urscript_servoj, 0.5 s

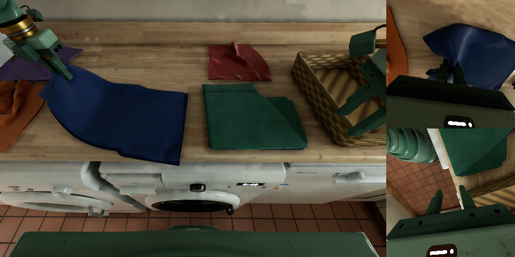R joints 117 75 -88 133 154 -127 22, 334 -308 1089, -1 0 -100, 99 -12 -1, 41. L joints 95 55 -78 74 133 -119 55, 551 393 1022, -1 -13 -99, -8 -99 13, 13. Torso joints 315. Base. Head 0 56. Camera 146 0 1339, 56 0 -83, 0 -100 0
servoj([2.0429, 1.3169, -1.5304, 2.3251, 2.6828, -2.2204, 0.3813]) # right
rq_move(160) # right
servoj([1.6529, 0.9581, -1.3602, 1.2838, 2.3260, -2.0828, 0.9628]) # left
rq_move(225) # left
set_torso([0.315])
set_base([0.000, 0.000, 0.0000])
set_head([0.0014, 0.9797])

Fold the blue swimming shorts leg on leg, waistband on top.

servoj([1.7839, 0.8894, -1.4301, 1.3898, 2.4065, -2.1772, 1.2052]) # left
rq_move(239) # left
